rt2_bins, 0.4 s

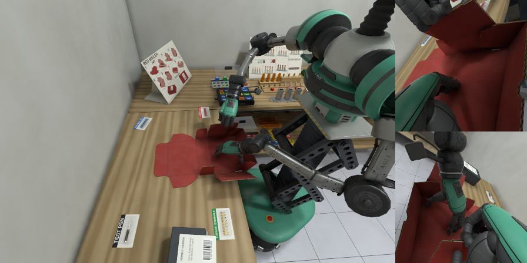R 385 -56 116, 6 13 -99, 40 91 14, 6, tips 16 18 107, 19 33 78, 6 44 74, -10 40 67, -21 39 59. L 388 47 16, 2 -2 -100, -72 69 -3, 96, tips 14 8 122, 21 -105 124, 4 -105 125, -13 -107 122, -28 -103 103. Base. Camera 565 583 713, -3 -72 -69, -100 5 -1

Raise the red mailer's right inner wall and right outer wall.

0 116 71 123 128 129 149 244 128 128 128 129 128 130 128 128 128 128 128 128 128 128 128 128 128 128 128 128 128 0 128 129 129 128 128 128 128 127 128 128 128 128 128 128 128 128 128 128
